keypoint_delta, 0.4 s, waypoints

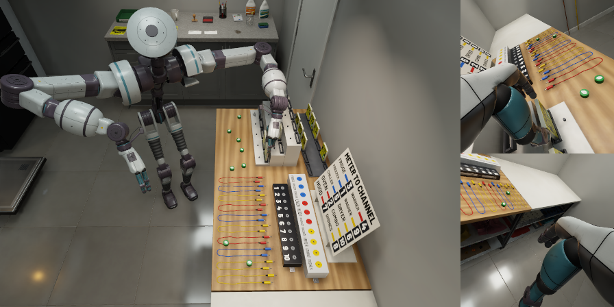R -408 1097 852, 0 100 0, 50 0 -86, 119, tips 21 -14 152, 30 130 154, 6 130 155. L 243 1211 1200, -13 99 -3, -1 3 100, 50, tips 20 -10 153, 21 -105 155, 9 -56 78. Base. Camera 2194, 1 73 68, 100 -1 0

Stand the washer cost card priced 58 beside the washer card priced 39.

R500500500 L523419501504500506504500497t501500500i500498500m500501507 B500500500
